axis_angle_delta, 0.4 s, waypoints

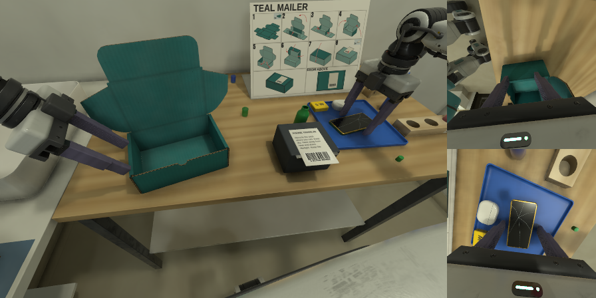R 453 -555 22, 0 0 -100, -100 -2 0, 88. L 462 117 82, 4 -50 -86, 100 8 0, 70. Base. Head -17 49. Camera 144 -23 402, 63 -19 -75, -29 -96 0

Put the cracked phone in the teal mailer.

right position: 0.1 0.1 -0.5; rotation: -0.51 0.51 0.69 0.1; gripper: 4.8
left position: 0.0 0.0 -0.6; rotation: 0.98 -0.14 -0.15 1.1
base: 0.0 0.0 0.0
